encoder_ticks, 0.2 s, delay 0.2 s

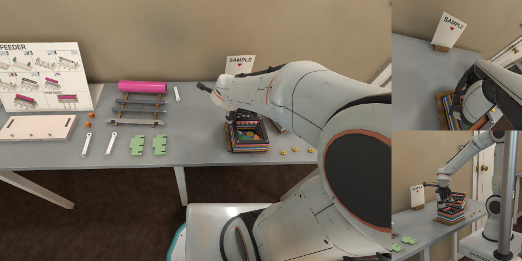R joints -11 -5 136 -64 42 82, 511 -8 861, 0 0 -100, 75 -67 0, 0, tips 24 51 154, 26 82 156, 9 62 102, -14 57 91, -30 56 82. Torso joints 417. Base. Head 0 54. Camera 13 156 1473, 58 0 -81, 0 -100 0
1924,1989,3599,1317,2531,2985,0,24,51,154,26,82,156,9,62,102,-14,57,91,-30,56,82,417,0,0,2048,2047,2666

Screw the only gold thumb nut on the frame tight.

1857,2164,3397,1349,2964,3222,0,25,55,152,26,77,155,9,62,98,-14,58,88,-30,56,79,417,0,0,2048,2047,2666
